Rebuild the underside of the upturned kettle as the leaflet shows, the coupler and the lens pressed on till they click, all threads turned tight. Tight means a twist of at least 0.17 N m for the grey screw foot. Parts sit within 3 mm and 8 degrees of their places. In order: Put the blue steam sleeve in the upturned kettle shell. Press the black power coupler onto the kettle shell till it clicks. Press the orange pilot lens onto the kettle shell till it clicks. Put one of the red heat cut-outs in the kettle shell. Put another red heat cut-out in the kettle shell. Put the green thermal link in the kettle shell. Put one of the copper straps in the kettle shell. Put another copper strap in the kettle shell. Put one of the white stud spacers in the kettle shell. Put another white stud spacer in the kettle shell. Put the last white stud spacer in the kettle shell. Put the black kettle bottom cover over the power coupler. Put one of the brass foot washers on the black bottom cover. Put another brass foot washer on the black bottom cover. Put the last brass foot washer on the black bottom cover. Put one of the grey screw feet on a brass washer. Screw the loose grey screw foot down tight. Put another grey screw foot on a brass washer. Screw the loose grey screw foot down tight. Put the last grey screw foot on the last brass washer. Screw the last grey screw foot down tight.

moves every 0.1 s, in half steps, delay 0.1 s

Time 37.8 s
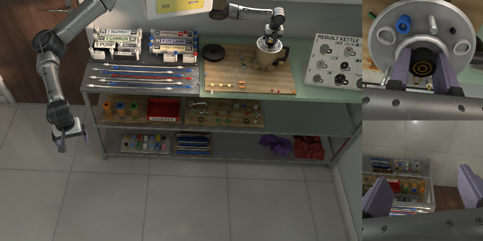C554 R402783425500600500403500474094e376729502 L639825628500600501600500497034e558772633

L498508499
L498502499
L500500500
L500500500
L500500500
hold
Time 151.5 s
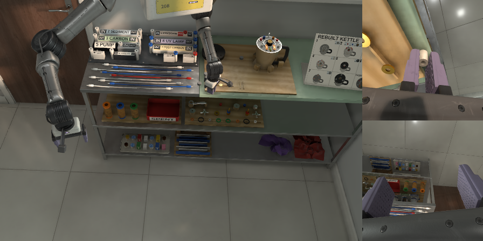C554 R401782425500600500403500474094e376729502 L554867568500600500446500416013e534771630

L509438508500498500500
L518430516500494500500
L536430533500490500500
L555436548500486500500
L571444560500482500500
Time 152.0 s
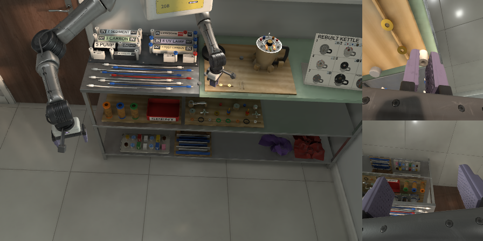C554 R401782425500600500403500474094e376729502 L557852572500600500450500414013e532765638

L576448566500480500500
L577450569500480500500
L577450569500480500500
L578450567501480498500
L577450569501478498500
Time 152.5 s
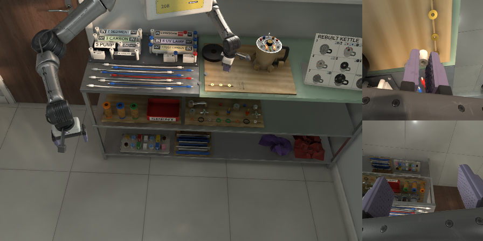C554 R401782425500600500403500474094e376729502 L576838588500600499465499406013e538755651

L577450569500478500500
L577452569500480500500
L578450567500480500500e510476518
L578450567500480500500e482500495
L575452568500478500500e471520479
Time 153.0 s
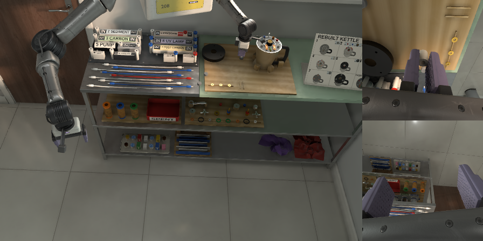C554 R401782425500600500403500474094e376729502 L597825606500600500483500401013e545746660

L577454569501478498500e479534470
L578458570501478498500e496538469
L580466571503478499500e524526485
L583478573502478501500e548508503
L585486575500478500500
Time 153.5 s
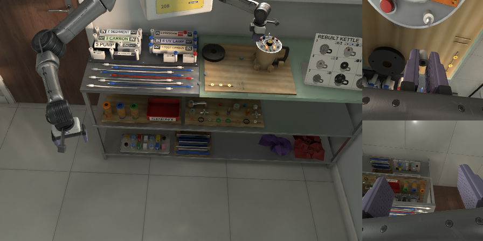C554 R401782425500600500403500474094e376729502 L617814623500600499503499400013e542753655

L582494572501478498500
L574500565501480498500
L555508548500486500500
L534514529500492500500
L513514513
